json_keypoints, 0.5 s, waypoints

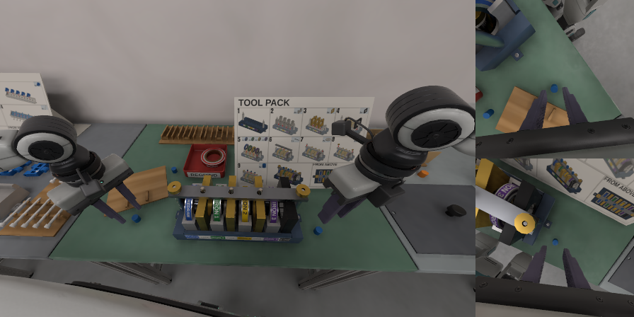R 353 -180 115, 0 0 -100, 45 -89 0, 37. L 297 349 55, 0 0 -100, -93 38 0, 36. Base. Head 10 46. Camera 150 14 477, 69 12 -72, 17 -99 0
{"right": {"points": [352.5, -179.7, 234.8, 339.8, -154.7, 114.6, 365.6, -205.5, 114.9]}, "left": {"points": [296.6, 349.6, 175.4, 270.7, 359.9, 55.4, 322.4, 339.0, 55.4]}, "base": [0.0, 0.0, 0.000], "head": [0.170, 0.801]}

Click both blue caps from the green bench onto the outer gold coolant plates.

{"right": {"points": [352.8, -182.0, 170.4, 328.8, -167.1, 50.4, 377.1, -197.2, 50.5]}, "left": {"points": [296.6, 349.5, 170.5, 270.7, 359.8, 50.5, 322.4, 338.9, 50.5]}, "base": [0.1, -0.1, 0.000], "head": [0.169, 0.800]}
